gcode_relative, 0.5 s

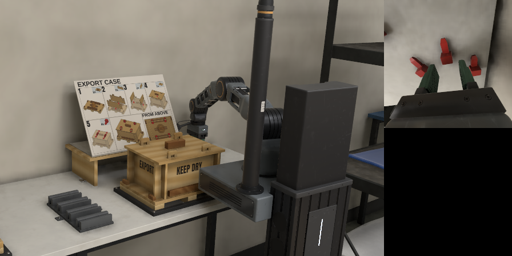R 662 -134 48, 0 0 -100, 100 1 0, 45. Base. Camera -1184 1188 748, 79 -55 -26, -56 -83 5

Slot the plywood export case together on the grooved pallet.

G91 G1 X-0.2 Y0.2 Z-29.5 A0.0 B0.0 C0.0 S37.8
